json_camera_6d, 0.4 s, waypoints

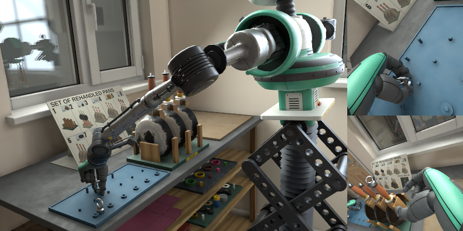R 192 -271 1450, -47 67 -58, -82 -10 56, 21, tips 14 22 125, 15 72 126, 6 43 74, -10 40 66, -22 39 59. L -236 238 1015, 5 97 24, 55 17 -82, 13, tips 15 -32 124, 24 -60 125, 6 -61 125, -10 -40 60, -21 -40 54. Base. Camera 490, -6 -97 -25
{"right": {"position": [0.192, -0.271, 1.450], "rotation": [-0.320, -0.740, -0.592, -0.821, -0.095, 0.563], "gripper": 0.021, "thumb": [0.014, 0.022, 0.125], "index": [0.015, 0.072, 0.126], "middle": [0.006, 0.043, 0.074], "ring": [-0.010, 0.040, 0.066], "little": [-0.022, 0.039, 0.059]}, "left": {"position": [-0.236, 0.238, 1.015], "rotation": [0.834, -0.174, 0.524, 0.550, 0.175, -0.817], "gripper": 0.013, "thumb": [0.015, -0.032, 0.124], "index": [0.024, -0.060, 0.125], "middle": [0.006, -0.061, 0.125], "ring": [-0.010, -0.040, 0.060], "little": [-0.021, -0.040, 0.054]}, "base": [0.000, 0.000, 0.000]}

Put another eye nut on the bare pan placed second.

{"right": {"position": [0.193, -0.271, 1.450], "rotation": [-0.320, -0.740, -0.591, -0.821, -0.095, 0.563], "gripper": 0.021, "thumb": [0.014, 0.022, 0.125], "index": [0.015, 0.072, 0.126], "middle": [0.006, 0.043, 0.074], "ring": [-0.010, 0.040, 0.066], "little": [-0.021, 0.040, 0.059]}, "left": {"position": [-0.234, 0.213, 1.014], "rotation": [0.834, -0.174, 0.524, 0.550, 0.174, -0.817], "gripper": 0.000, "thumb": [0.016, -0.047, 0.120], "index": [0.022, -0.052, 0.123], "middle": [0.006, -0.053, 0.121], "ring": [-0.010, -0.041, 0.057], "little": [-0.021, -0.042, 0.051]}, "base": [0.000, 0.000, 0.000]}
